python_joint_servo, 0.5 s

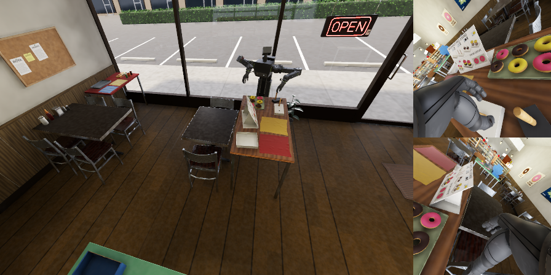R joints 123 19 -112 89 86 -67 71, 587 -29 307, 0 0 -100, 100 0 0, 81, tips 13 -10 103, 18 89 104, 3 90 105, -11 90 102, -24 88 86. L joints 69 97 -67 116 90 -53 3, 439 413 197, 0 1 -100, -96 29 0, 37, tips 12 -15 104, 20 -65 105, 6 -64 105, -8 -33 56, -18 -32 50. Torso joints 697. Base. Camera 2808 1018 1401, -57 -48 -67, -60 80 -6
right.servo_j([2.139, 0.337, -1.947, 1.550, 1.500, -1.168, 1.241])
right.gripper.move(0.081)
right.move_thumb(0.013, -0.010, 0.103)
right.move_index(0.018, 0.089, 0.104)
right.move_middle(0.003, 0.090, 0.105)
right.move_ring(-0.011, 0.090, 0.102)
right.move_little(-0.024, 0.088, 0.086)
left.servo_j([1.196, 1.697, -1.169, 2.026, 1.575, -0.933, 0.056])
left.gripper.move(0.037)
left.move_thumb(0.012, -0.015, 0.104)
left.move_index(0.020, -0.065, 0.105)
left.move_middle(0.006, -0.064, 0.105)
left.move_ring(-0.008, -0.033, 0.056)
left.move_little(-0.018, -0.032, 0.050)
torso.move(0.697)
base.move(0.000, 0.000, 0.000)

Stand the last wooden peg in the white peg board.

right.servo_j([2.138, 0.336, -1.947, 1.548, 1.500, -1.168, 1.240])
left.servo_j([1.196, 1.791, -1.250, 2.208, 1.482, -0.851, 0.217])
